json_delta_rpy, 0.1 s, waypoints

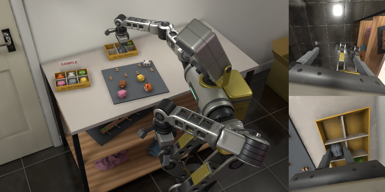R 316 -705 841, 0 0 -100, 13 -99 0, 37. L 317 250 1066, 0 0 -100, 0 -100 0, 110. Base. Camera 542 935 2028, -16 -70 -69, -98 21 1

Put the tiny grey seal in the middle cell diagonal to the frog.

{"right": {"position": {"x": 0.0, "y": -0.1, "z": 0.3}}}
